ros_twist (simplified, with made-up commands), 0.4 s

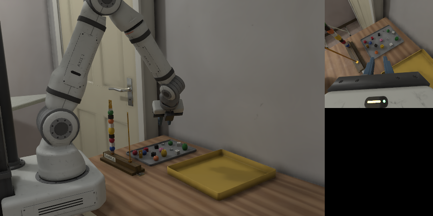R 495 123 207, 19 64 -74, 96 -29 -1, 25. Base. Camera -159 -1109 614, 45 86 -24, 88 -47 -3

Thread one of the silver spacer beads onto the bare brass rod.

twist: {linear: {x: 0.036, y: 0.049, z: -0.038}, angular: {x: -0.02, y: 0.00, z: 0.03}}
gripper: {position: 0.025}
cmd_vel: {linear: {x: 0.000, y: 0.000}, angular: {z: 0.000}}
